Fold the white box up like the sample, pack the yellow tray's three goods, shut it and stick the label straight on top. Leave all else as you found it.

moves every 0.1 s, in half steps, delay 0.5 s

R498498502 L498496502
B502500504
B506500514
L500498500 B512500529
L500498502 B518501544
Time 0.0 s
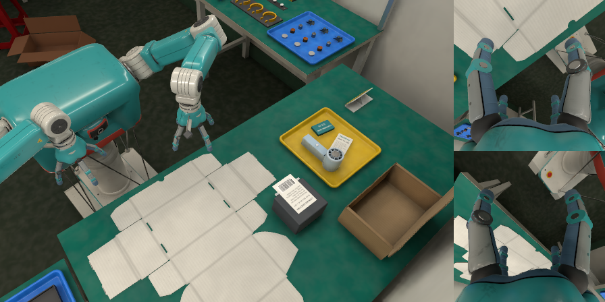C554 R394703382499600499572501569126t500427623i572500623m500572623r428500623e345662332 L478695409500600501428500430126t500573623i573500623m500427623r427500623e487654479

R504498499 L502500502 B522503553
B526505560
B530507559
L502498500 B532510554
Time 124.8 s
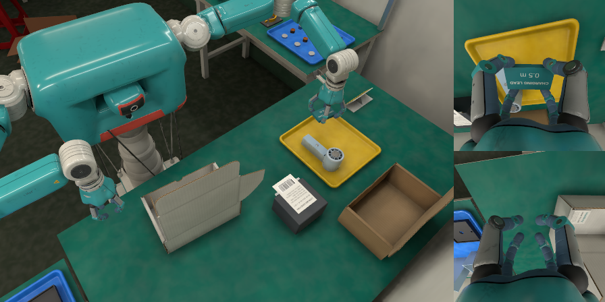C554 R422699348503600495597496477031t500478623i522500623m500522623r478500623e355656324 L583706442501600498529501596061t500537623i539500623m500463623r462500623e548634503

L390490447493498497500i489502498m498511497r515502497e516516463
L390490447493498497500i489502498m498511497r515502496e520522450
L390488445493498497500i489502498m498511498r515502497e522528434
L388488445493498497500i489502498m498511498r515502497e524538421
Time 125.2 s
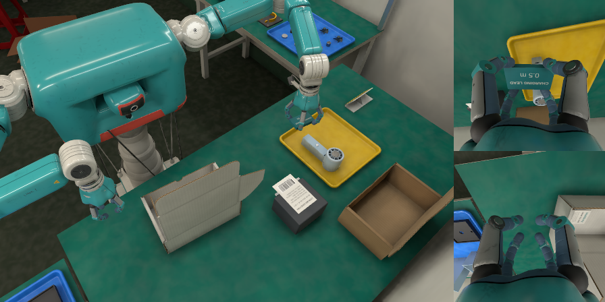C554 R422699348503600495597496477031t500478623i522500623m500522623r478500623e355656324 L560703430504600494528505596061t500537623i539500623m500463623r462500623e548633502

L390490445493498497500i489502498m498511498r514502497e521542405
L390490445494498499500i489502498m498511498r514502497e512542387
L388490447494498499500i489502498m498511498r514502497e500536374
L392492444493498497500i489502498m498511498r515502497
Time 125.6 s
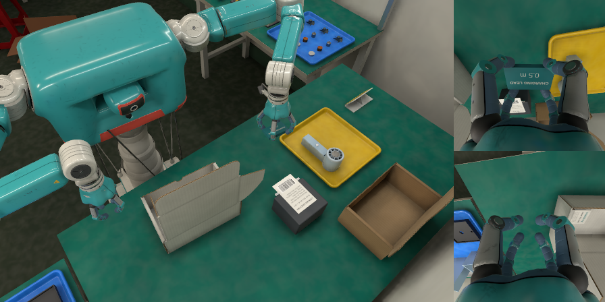C554 R422699348503600495597496477031t500478623i522500623m500522623r478500623e355656324 L536702418507599489527508596061t500537623i539500623m500463623r462500623e552638492

L395494442493498497500i489502498m498511498r515502497
L401500437493500497500i489502498m497511498r514502497
L406504432493500497500i489502498m497511498r514502497
L412508431493500495500i489502499m497511498r514502497
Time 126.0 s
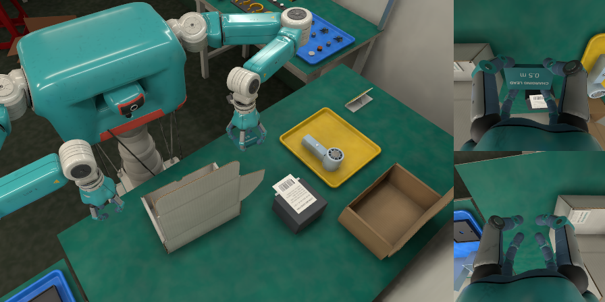C554 R422699348502600495597496477031t500478623i522500623m500522623r478500623e355656324 L512700405509598485526512596061t500537623i539500623m500463623r462500623e555647468

L423508435493500495500i489502499m497511498r515502497
L444506452493500497500i489502498m497511498r515502497
L463502470i489502498m497511498r514502497
L482500487i489503498m497511498r514502497
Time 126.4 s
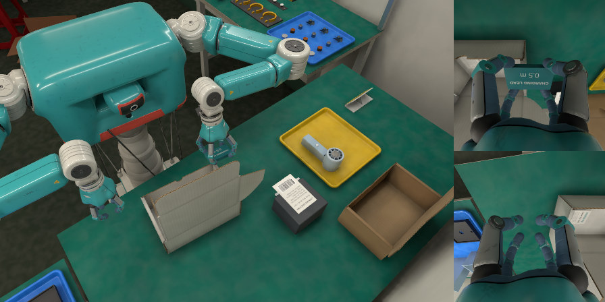C554 R422699348503600495597496477031t500478623i522500623m500522623r478500623e355656324 L491700391512597480526516595061t500537623i539500623m500463623r462500623e546653439

L495498497498500500500i490503498m497511498r514503497
Li490503498m497511498r515503497
Li490503498m497511498r515503497
L500498500i490503498m497510498r514503497
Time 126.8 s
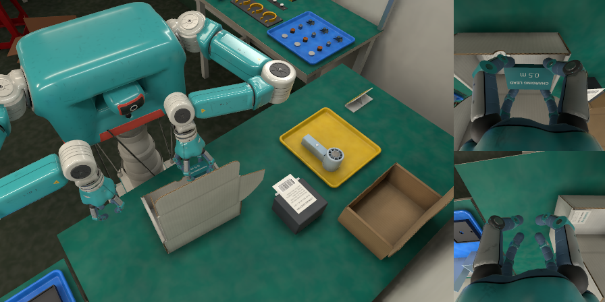C554 R422699348503600495597496477031t500478623i522500623m500522623r478500623e355656324 L479702380514596477526519595061t500537623i539500623m500463623r462500623e536655423

L505510491502500502500i490503498m497510498r514503497
L513524480505500503500i490503498m497510498r514503497
L521546466509500505500i490503498m497510498r515503497
L526564457513500506500i490503498m497510498r515503497
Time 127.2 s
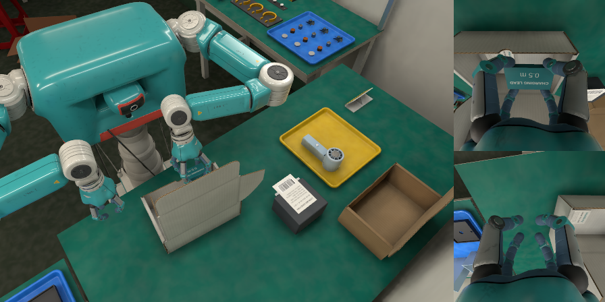C554 R422699348503600495597496477031t500478623i522500623m500522623r478500623e355656324 L478702379514596476526520595061t500537623i539500623m500463623r462500623e535655423

L521578464515500508500i490503498m497510498r514503497
L513582478516500510500i490503498m497510498r514503497
L507570491514500510500i490503498m497510498r514503497
L501552496511500508500i490503498m497510498r514503497
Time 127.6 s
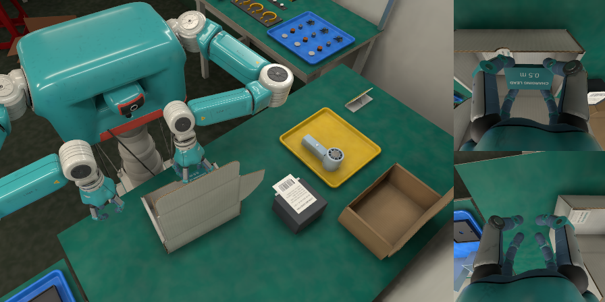C554 R422699348503600495597496477031t500478623i522500623m500522623r478500623e355656324 L481708375512597480525517595061t500537623i539500623m500463623r462500623e535659423

L500534500509500507500i490503498m497510498r515503497
L498520502507500505500t500493499i493502499m497508499r511502498
Lt500498500i497501500m499503500r504501500
Lt500501500i501500500m500499500r499500500
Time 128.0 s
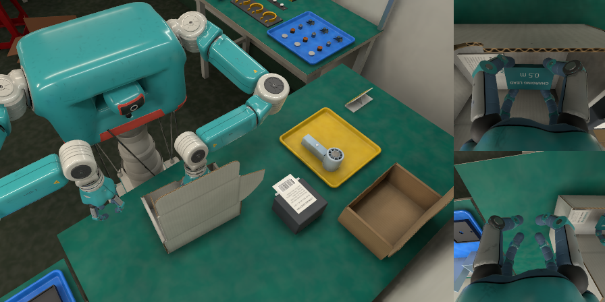C554 R422699348503600495597496477031t500478623i522500623m500522623r478500623e355656324 L484725370505600492524507597061t500537623i539500623m500463623r462500623e533668424

L500498500t500502500i502500500m500498500r498500500
Lt500503500i503500500m500497500r497500500
Lt500504500i504500500m500496500r496500500
Lt500505500i506500500m500495500r495500500
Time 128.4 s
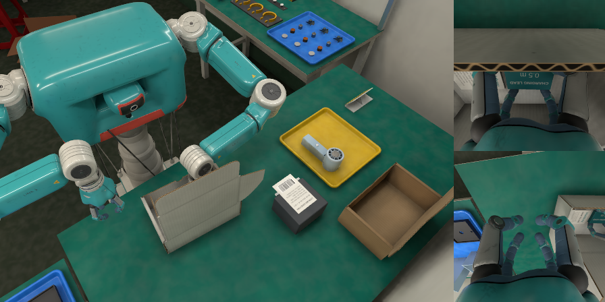C554 R422699348503600495597496477031t500478623i522500623m500522623r478500623e355656324 L484730370501600497524503597062t500537623i539500623m500462623r461500623e532671424

Li506500500r497500500
Lt500502500i506500500r499500500
Lm500499500
hold
Li503500501
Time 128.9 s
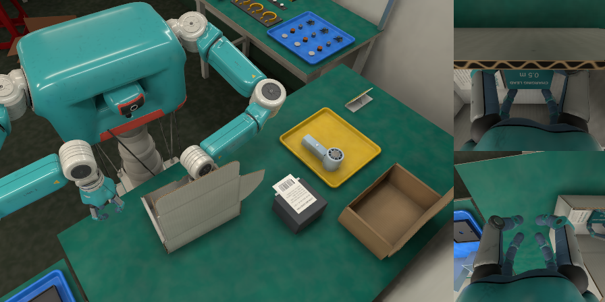C554 R422699348503600495597496477031t500478623i522500623m500522623r478500623e355656324 L484730369501600497524503597072t500542623i542500623m500458623r457500623e532671424

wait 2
L498470502493500493500i502500500
L497440507484500488500e514462498
L494416511480500489500i498500500
L489408520482500489500i497500500
L482402529482500489500i497500500
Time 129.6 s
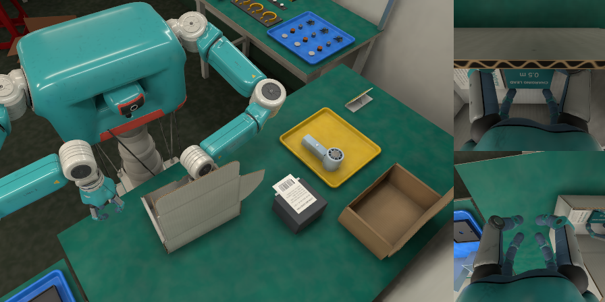C554 R422699348503600495597496477031t500478623i522500623m500522623r478500623e355656324 L484730369501600497524503597075t500544623i546500623m500456623r455500623e532671424

L479410544484500490500i498500500
L490436562
L512464577500500500500
L551484579505502503500
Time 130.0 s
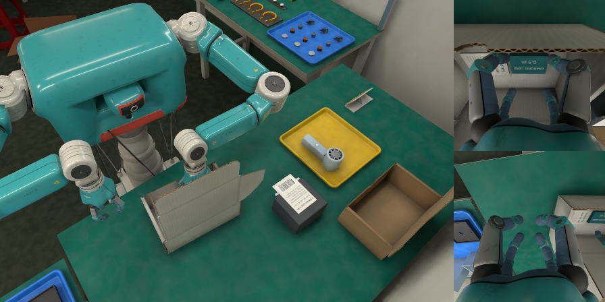C554 R422699348503600495597496477031t500478623i522500623m500522623r478500623e355656324 L483715371509598484525513596075t500544623i547500623m500456623r455500623e535662423

L582496572507504503500t500499500i499500500m500501500r501500500
L598502565509512503500
L602500557509522503500
L609500545506536501500i499500500
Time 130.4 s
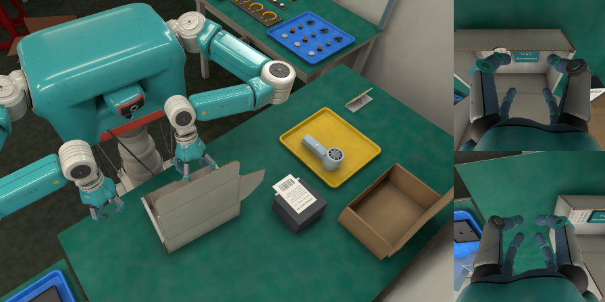C554 R422699348503600495597496477031t500478623i522500623m500522623r478500623e355656324 L482701384513596477526519595075t500544623i545500623m500456623r455500623e539654427

L614500539504546499500t500499500m500501500r501500500
L617500534504554499500t500495499i493500499m500507499r507500499
L616498530504556499500t500499500i498500500m500501500r502500500
L616498530504558499500e492464586
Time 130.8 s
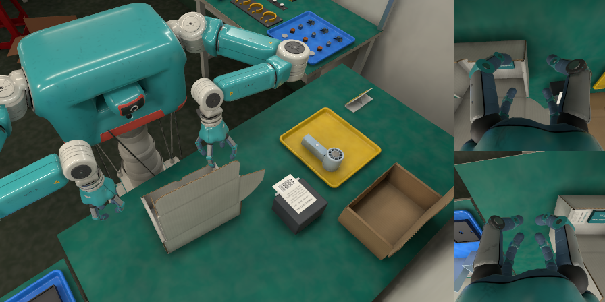C554 R422699348503600495597496477031t500478623i522500623m500522623r478500623e355656324 L501701398509598481534515593074t500544623i544500623m500456623r456500623e552651453

L616500530504558497500t500501500i501500500m500499500e488466567
L617500532504558497500
L616500530504560497500t500499500i498500500m500502500r502500500
L616498530504560497500i499500500m500501500r501500500
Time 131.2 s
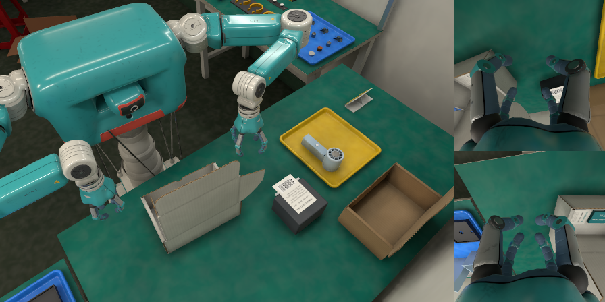C554 R422699348503600495597496477031t500478623i522500623m500522623r478500623e355656324 L526701405502598482565512575068t500541623i541500623m500460623r460500623e554645480

L615500532504558499500i499500500m500501500
L614500530504558499500
L608506527504556497500
L576526520502540498500
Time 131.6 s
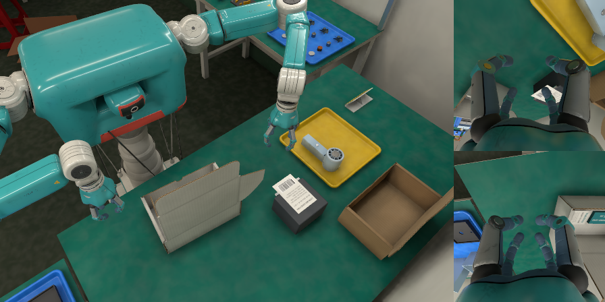C554 R422699348503600495597496477031t500478623i522500623m500522623r478500623e355656323 L551702412496599485590510541069t500542623i541500623m500459623r459500623e552640491

L538544512502520498500
L515534506500508498500
hold
L498498500
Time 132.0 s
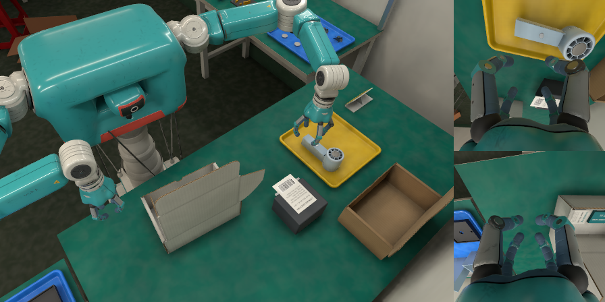C554 R422699348503600495597496477031t500478623i522500623m500522623r478500623e355656323 L575702418491599491600509501068t500541623i541500623m500460623r459500623e553642489

hold
hold
hold
L500518498500502500500
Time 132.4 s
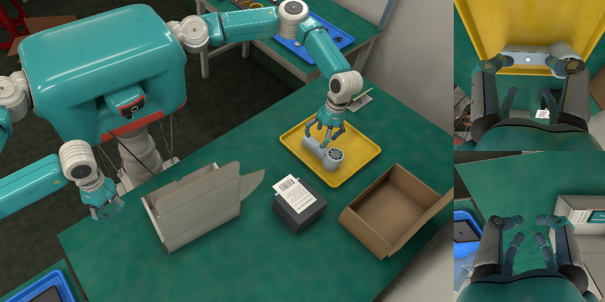C554 R422699348503600495597496477031t500478623i522500623m500522623r478500623e355656324 L581709420490599492599509492068t500541623i541500623m500460623r459500623e554646488

L501538496500506500500
L503554495
L503558495500504500500
L500554500
L500544500
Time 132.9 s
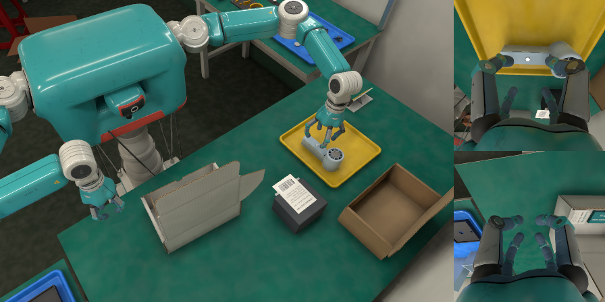C554 R422699348503600495597496477031t500478623i522500623m500522623r478500623e355656324 L581709420491599492599509492068t500541623i541500623m500460623r459500623e554647487

L498530502
L498518500e499502496
hold
L500498500
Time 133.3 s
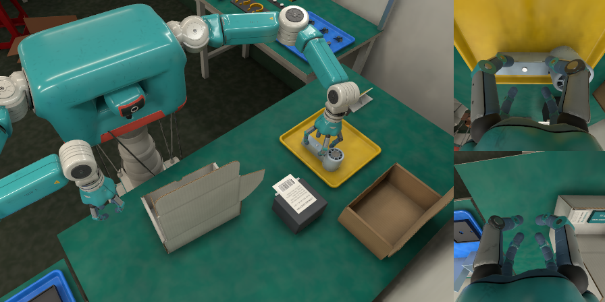C554 R422699348503600495597496477031t500478623i522500623m500522623r478500623e355656324 L581722419490599492599509488068t500541623i541500623m500460623r459500623e554653485

hold
Lt500496500i496500500m500504500r504500500
Lt500488500i488500500m500512500r512500500
Lt500488500i488500500m500512500r512500500
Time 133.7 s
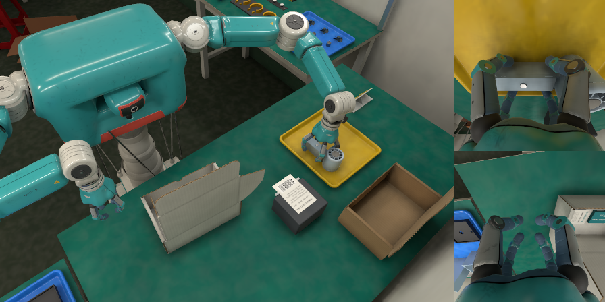C554 R422699348503600495597496477031t500478623i522500623m500522623r478500623e355656324 L581728419490599492599509488068t500541623i541500623m500460623r459500623e554654484

Lt500488500i488500500m500512500r513500500
Lt500503500i488500500m500512500r513500500
Lt500497499i495500499m500504499r504500499
Lt500490496i489500495m500512495r511500495
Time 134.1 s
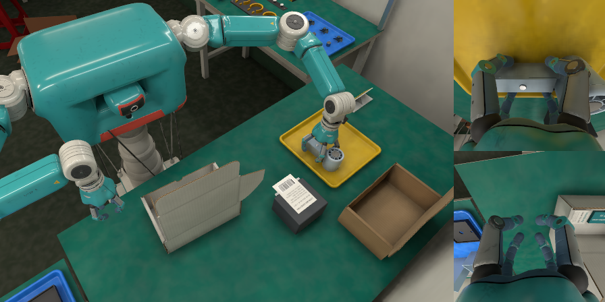C554 R422699348503600495597496477031t500478623i522500623m500522623r478500623e355656324 L581728419490599492599509488064t500539623i539500623m500462623r461500623e554654484

Lt500482494i479500490m500521490r520500490
Lt500483493i476500488m500524488r523500488
Li477500489
Lr521500490
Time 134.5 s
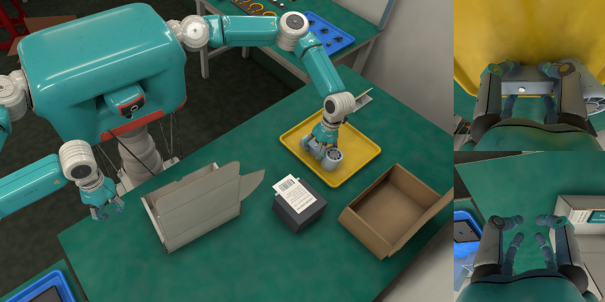C554 R422699348503600495597496477031t500478623i522500623m500522623r478500623e355656324 L581728419490599492599509488045t500531624i527500624m500473624r474500624e554654484

Lm500522490
hold
L500494502
L500486502
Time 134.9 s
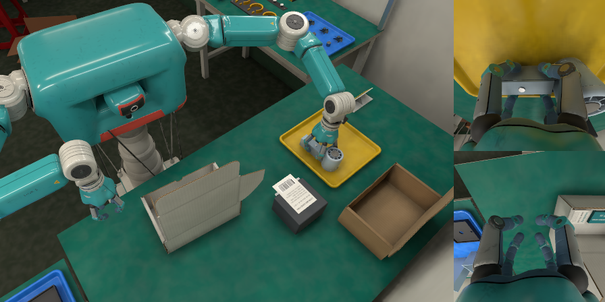C554 R422699348503600495597496477031t500478623i522500623m500522623r478500623e355656324 L581728419490599492599509488040t500527622i526500623m500474622r476500622e554654484

L500470500
L498444500
L496420501
L484408499500492498500i477499489r520499490
L463410494498482500500i477499489r520499490
L429436485498464500500i477499489r520499490
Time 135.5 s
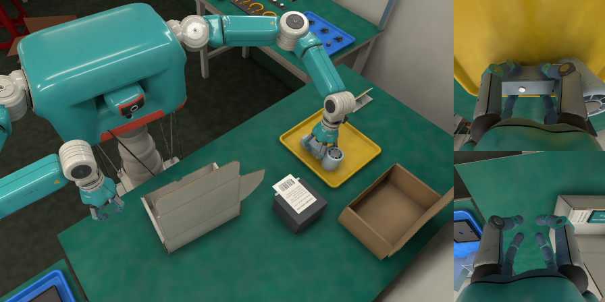C554 R422699348503600495597496477031t500478623i522500623m500522623r478500623e355656324 L581726419490599493599509488040t500527622i526500623m500474622r476500622e554653484

L399462478496450501500i477498488r520498490
L380478473496442501500i477498488r520498490
L378482471496440503500i477498489r520498490
L378482471496438503500t500484493i477498489r520498490e502490486
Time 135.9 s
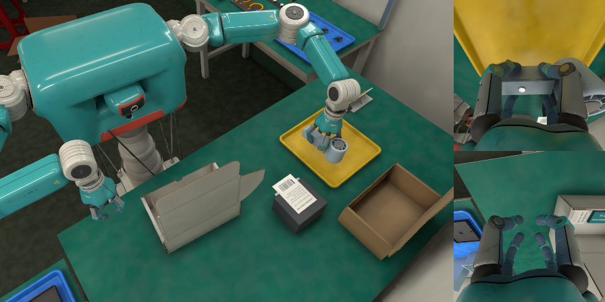C554 R422699348503600495597496477031t500478623i522500623m500522623r478500623e355656324 L579710418491599492599508492040t500527622i526500623m500474622r476500622e554645488

L378484473496438501500i477498489r520498490
L376482471496438501500i477498489r520498491
L376484471494438503500i477498489r520498491
L378484471494438503500i477498489r520498491
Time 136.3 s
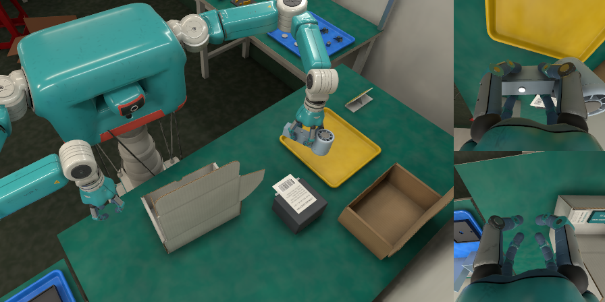C554 R422699348503600495597496477031t500478623i522500623m500522623r478500623e355656324 L557703413495599487595509528040t500527622i526500623m500474622r476500622e553641491

L378484471496440501500i477498489r520498491
L381486464496448501500i477497489r520497491
L386488460496456501500i477497489r520497491
L391492453496466501500i477497489r520497491
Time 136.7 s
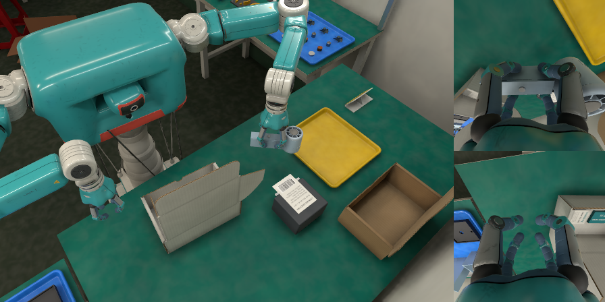C554 R422699348503600495597496477031t500478623i522500623m500522623r478500623e355656324 L531700406501598483574511567040t500527622i526500623m500474622r476500622e554643481

L396496448494474499500i477497489r520497491e446510365
L399500441494484499500i477497489m501521490r520497491
L405502436496492499500i477497489m501521490r520497491
L408502434496496499500i477497489r520497491
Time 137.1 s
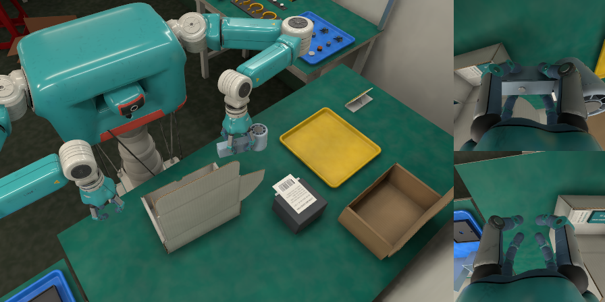C554 R422699348503600495597496477031t500478623i522500623m500522623r478500623e355656324 L506698398508598481542514590040t500527622i526500623m500474622r476500622e552649454

L417502436495498497500i477497489m501521491r520497491
L438502455495500497500i477497489m501521491r520496491
L461500472i477496489m501521491r520496491
L482498489i477496489m501521491r520496491
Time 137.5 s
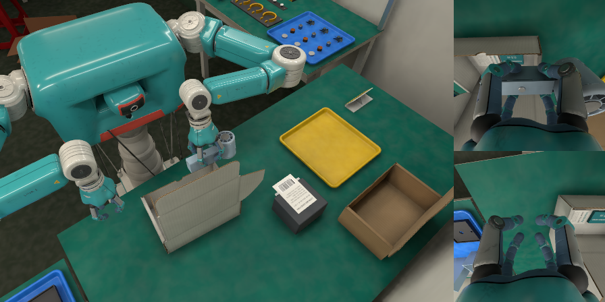C554 R422699348503600495597496477031t500478623i522500623m500522623r478500623e355656324 L484698386512597479527517595040t500527622i526500623m500474622r476500622e539651427

L493498497i477496489m501521491r520496491
Li477496489m501521491r520496491
Li477496489m501521491r520496491
L500498502i477496489m501521491r519496491
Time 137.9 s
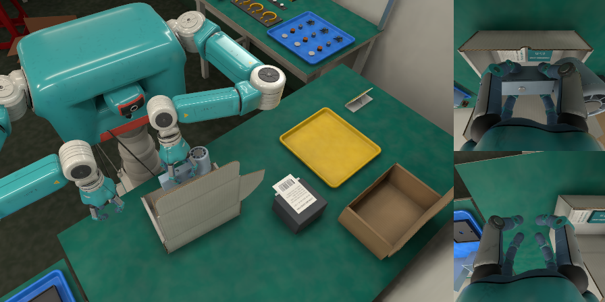C554 R422699348503600495597496477031t500478623i522500623m500522623r478500623e355656324 L469699374514596477526519595040t500527622i526500623m500474622r476500622e526652413

L503510495502500502500i477496489m501521491r519496491
L508526487507500503500i477496488m501522490r519496491
L514550475511500506500i477496488m501522490r519496491
L517568469516500510500i477496488m501522490r519496491
L518572471516500510500i477496489m501522491r519496492
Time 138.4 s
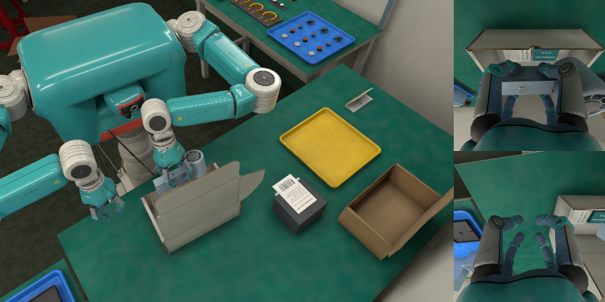C554 R422699348503600495597496477031t500478623i522500623m500522623r478500623e355656324 L467699373514596477526519595040t500527622i526500623m500474622r476500622e526652413

L516568473513500508500i477496489m501521491r519496492
L513552480i477496488m501522490r519496491
L510538486i477496489m501522490r520495491
L505522491i477496489m501522490r519495491
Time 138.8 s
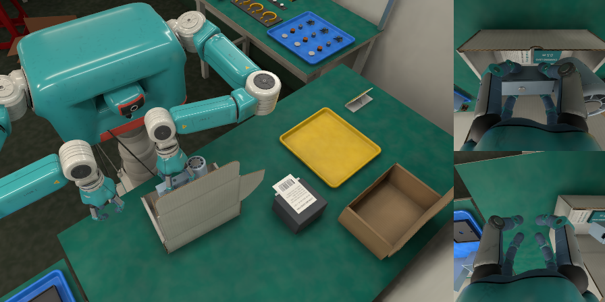C554 R422699348503600495597496477031t500478623i522500623m500522623r478500623e355656324 L470708369511598483525514596039t500527622i526500623m500474622r476500622e526658414

L501514494498500498500t500488495i482498492m501517493r515497494
L500506498t500496498i494499498m500506498r505499498
Lt500501500i501500500m500499500r499500500
Lt500502500i502500500m500498500r498500500
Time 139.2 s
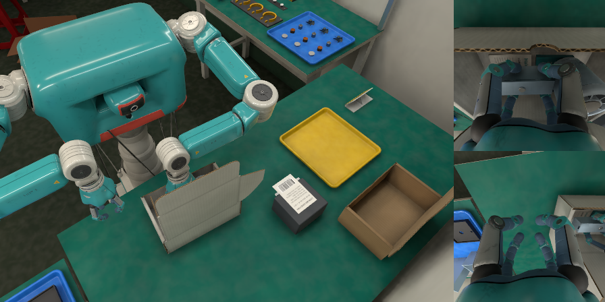C554 R422699348503600495597496477031t500478623i522500623m500522623r478500623e355656324 L473722364506599491524508597040t500527622i526500623m500474622r476500622e525665414

Lt500503500i503500500m500497500r497500500
hold
hold
hold
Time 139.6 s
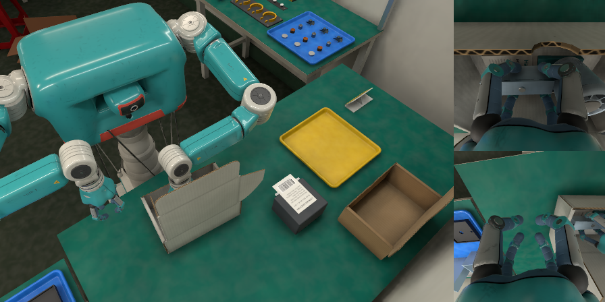C554 R422699348503600495597496477031t500478623i522500623m500522623r478500623e355656324 L473725362506599490524509597042t500528622i527500623m500474622r475500622e524667414

Lt500499500
Li502500500m500499500r497500500
Lt500500501m500498500
hold
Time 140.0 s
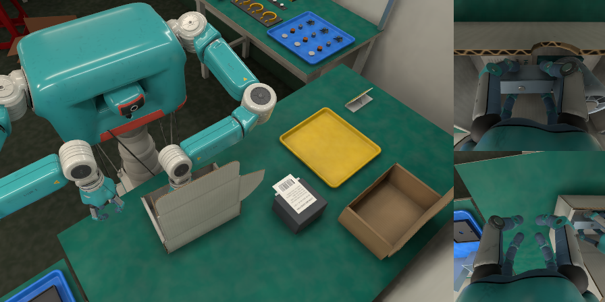C554 R422699348503600495597496477031t500478623i522500623m500522623r478500623e355656324 L473725362506599490524509597048t500532623i530500623m500470623r472500623e524667414

Lt500501500
L498492502
L494472511r499500500
R501498504 L487446522
R512500512 L482422529491500495500e512452498
R530500526 L479406536480500489500t500501500i502500500m500498500r499500500e510442496
R560504545 L480412552480500489500
R583508564 L488428565487500492500t500503500i503500500m500497500r497500500
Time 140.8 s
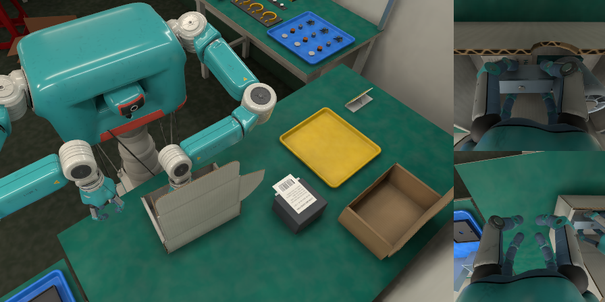C554 R422699348503600495597496477031t500478623i522500623m500522623r478500623e355656324 L473724363506599490524509597050t500532623i532500623m500468623r469500623e525666414

R597508574 L533450570495500497500
R601508577 L578468569502500502500t500503500i502500500m500498500r497500500
R602510579500502500500 L603480562502500510500
R593516572t500501500i499500500r501500500 L608482554497502519500t500500501r499500500
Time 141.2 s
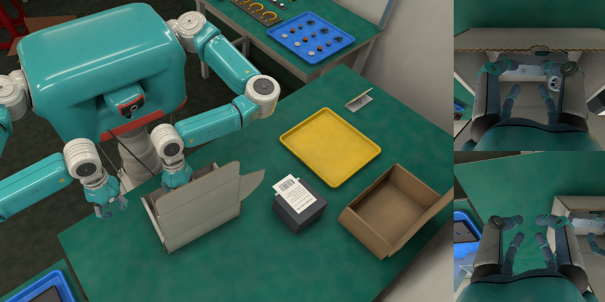C554 R427700351503600495597496476031t500478623i522500623m500522623r478500623e364657324 L470707369511597480525516595052t500532623i533500623m500467623r468500623e527655414

R565530552m500499500 L612482539489502532500
R537546530t500504500i496500500m500497500r504500500 L618486526483502545500t500499500i499500500m500501500r501500500
R516556512t500504498i495500498m500495498r505500498 L622488513477504558500
R505552503t500510496i486500494m500486494r514500494 L621490499470504566500t500502499i502500500m500498500r498500500
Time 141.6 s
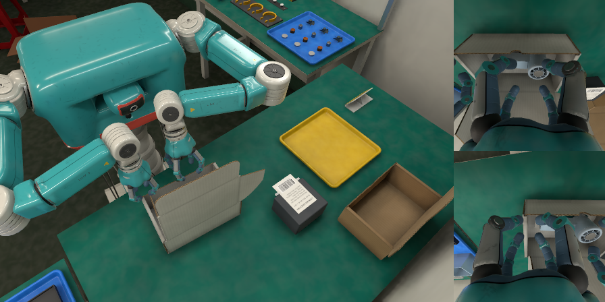C554 R448702367502600495597497476031t500478623i522500623m500522623r478500623e391659331 L480698383512597477525519595057t500536623i535500623m500465623r465500623e541651429

R498532500t500504500i496500500m500496500r504500500 L615490486466502564500t500502500
Rt500505502i496500502m500499502r498500502 L601490476467502560500t500504500i504500500m500496500r496500500
R498500500t500498501i501500501m500501501r500500501 L585492464468502556500t500505500i506500500m500494500r495500500
Rt500505496i491500494m500490494r510500494 L572496454470502551500i504500500m500496500e494574473
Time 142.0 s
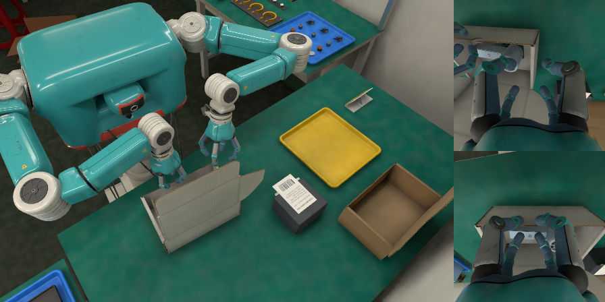C554 R461711376502600495597497476027t500480623i520500623m500521623r480500623e401664338 L503695391485594468519534592057t500535623i535500623m500465623r465500623e555652470

R498498500t500511491i482500487m500480487r521500487 L556498442473502547500t500508500i508500500m500492500r492500500
R498498500t500517488i477500482m500475482r526500481 L546496434474502543500t500504500i504500500m500496500r496500500
R498500500t500510493i483500488m500482488r518500487 L540496433476500538500t500508500i509500500m500491500r492500500
R498502500t500509494i481500486m500481486r519500486 L535496438477498536500
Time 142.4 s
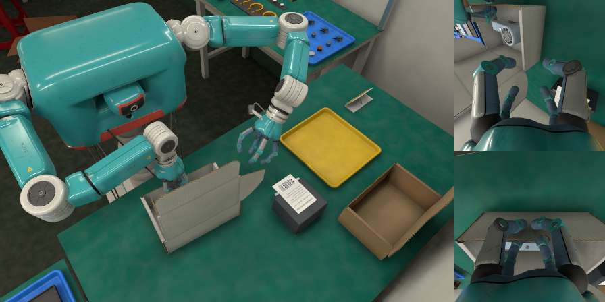C554 R461717376503600495597496476015t500487623i513500622m500516622r484500622e400666338 L526693386446567450498559581063t500538623i538500623m500462623r462500623e554660485

Rt500510493i480500485m500480485r521500485 L527498451484500527500i505500500r495500500
R498504502 L517500469491500518500m500498500
hold
L502496498
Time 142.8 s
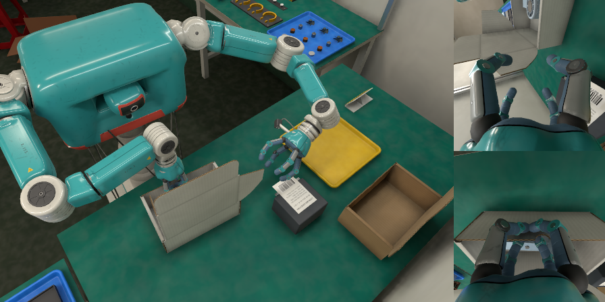C554 R461717376503600495597496476003t500493618i508500618m500509618r491500618e400667338 L538691373428534440477570568076t500545623i544500623m500456623r456500623e550676470

hold
hold
L491498495
L480498489
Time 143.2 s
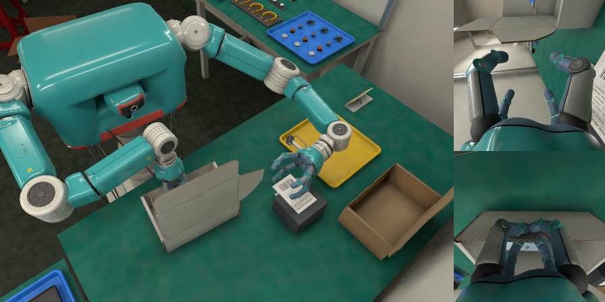C554 R461717376503600495597496476003t500493618i508500618m500509618r491500618e400667338 L543691364423514437464571560087t500550623i550500623m500450623r450500623e547681459

L464498477
L453498473
L451496488500502500500
L455498511500504500500
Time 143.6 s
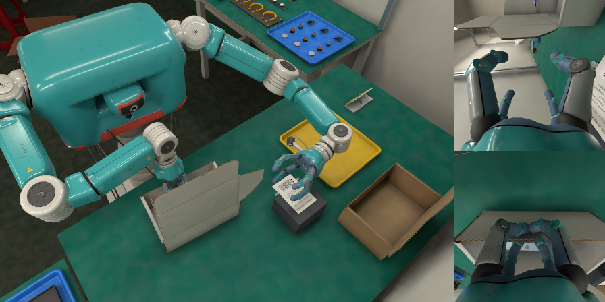C554 R461717376503600495597496476003t500493618i508500618m500509618r491500618e400667338 L543691364424514437464571560087t500550623i550500623m500450623r450500623e547681459

L457498533500508502500
L453498546500510502500
L444496539500512500500
L435496525502514500500t500500501i499500500m500501500r501500500e501502516
